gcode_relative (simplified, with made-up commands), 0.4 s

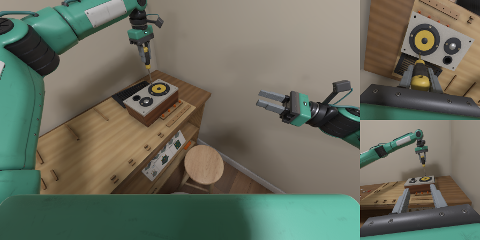R 448 -284 268, 50 87 0, 87 -50 0, 48. L 740 162 277, 0 1 -100, -90 44 0, 33. Base. Head 0 50. Camera 131 -2 538, 63 0 -77, 0 -100 0

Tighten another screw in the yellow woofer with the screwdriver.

T2 G91 G1 X1.6 Y0.5 Z-0.2 A0.1 B0.1 C-47.5 S0.0
